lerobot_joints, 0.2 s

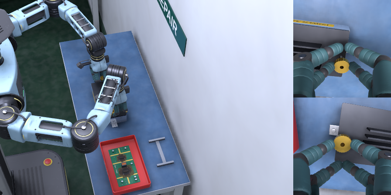R joints 90 33 -89 95 90 -91 -37, 486 -104 882, 0 0 -100, -17 99 0, 21, tips 19 -18 130, 19 19 131, -19 7 127, -19 -7 127. L joints 93 34 -92 104 -88 89 168, 446 88 881, 0 0 -100, -13 99 0, 1, tips 19 11 128, 19 -6 126, -19 -19 130, -19 18 131. Torso joints 608. Base. Camera 254 -1244 2349, 19 61 -77, 96 -26 3
{"right_j1.pos": 90.4, "right_j2.pos": 32.7, "right_j3.pos": -89.2, "right_j4.pos": 94.9, "right_j5.pos": 90.4, "right_j6.pos": -90.8, "right_j7.pos": -37.4, "right_grip.pos": 19, "right_thumb_x.pos": 18.8, "right_thumb_y.pos": -17.6, "right_thumb_z.pos": 130.5, "right_index_x.pos": 18.6, "right_index_y.pos": 19.3, "right_index_z.pos": 130.6, "right_middle_x.pos": -18.6, "right_middle_y.pos": 7.0, "right_middle_z.pos": 126.8, "right_ring_x.pos": -18.6, "right_ring_y.pos": -6.5, "right_ring_z.pos": 126.9, "left_j1.pos": 92.5, "left_j2.pos": 33.7, "left_j3.pos": -91.7, "left_j4.pos": 104.2, "left_j5.pos": -88.5, "left_j6.pos": 89.0, "left_j7.pos": 167.7, "left_grip.pos": 1, "left_thumb_x.pos": 18.7, "left_thumb_y.pos": 11.0, "left_thumb_z.pos": 128.1, "left_index_x.pos": 18.6, "left_index_y.pos": -6.0, "left_index_z.pos": 126.4, "left_middle_x.pos": -18.6, "left_middle_y.pos": -18.9, "left_middle_z.pos": 130.4, "left_ring_x.pos": -18.6, "left_ring_y.pos": 18.1, "left_ring_z.pos": 130.5, "t1.pos": 607.9, "forward.pos": 0.0, "left.pos": 0.0, "turn_left.pos": 0.0}

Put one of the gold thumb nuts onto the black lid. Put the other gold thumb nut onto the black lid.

{"right_j1.pos": 89.7, "right_j2.pos": 32.7, "right_j3.pos": -89.5, "right_j4.pos": 94.9, "right_j5.pos": 89.8, "right_j6.pos": -90.2, "right_j7.pos": -37.5, "right_grip.pos": 5, "right_thumb_x.pos": 18.9, "right_thumb_y.pos": -8.5, "right_thumb_z.pos": 127.7, "right_index_x.pos": 18.6, "right_index_y.pos": 4.4, "right_index_z.pos": 125.6, "right_middle_x.pos": -18.6, "right_middle_y.pos": 4.9, "right_middle_z.pos": 125.7, "right_ring_x.pos": -18.6, "right_ring_y.pos": -4.3, "right_ring_z.pos": 125.6, "left_j1.pos": 91.9, "left_j2.pos": 33.7, "left_j3.pos": -92.2, "left_j4.pos": 104.2, "left_j5.pos": -89.2, "left_j6.pos": 88.4, "left_j7.pos": 167.7, "left_grip.pos": 0, "left_thumb_x.pos": 18.7, "left_thumb_y.pos": 10.8, "left_thumb_z.pos": 128.0, "left_index_x.pos": 18.6, "left_index_y.pos": -5.2, "left_index_z.pos": 126.1, "left_middle_x.pos": -18.6, "left_middle_y.pos": -5.7, "left_middle_z.pos": 125.6, "left_ring_x.pos": -18.6, "left_ring_y.pos": 5.0, "left_ring_z.pos": 125.8, "t1.pos": 607.9, "forward.pos": 0.0, "left.pos": 0.0, "turn_left.pos": 0.0}
